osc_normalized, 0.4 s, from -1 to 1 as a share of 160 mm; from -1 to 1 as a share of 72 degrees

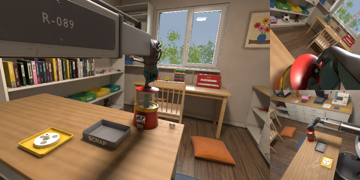R 811 -82 222, 0 0 -100, 99 13 0, 24, tips 16 18 106, 16 78 105, 7 36 87, -9 31 79, -18 32 70. Base. Camera 82 -237 380, 93 28 -24, 30 -95 4

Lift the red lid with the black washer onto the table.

[-0.003, -0.004, -0.033, 0.000, 0.000, 0.000, 0.67, 0.003, 0.024, -0.004, 0.005, -0.023, -0.002, 0.000, -0.003, -0.011, 0.000, -0.004, -0.006, 0.000, 0.000, 0.000, 0.000, 0.000, 0.000]
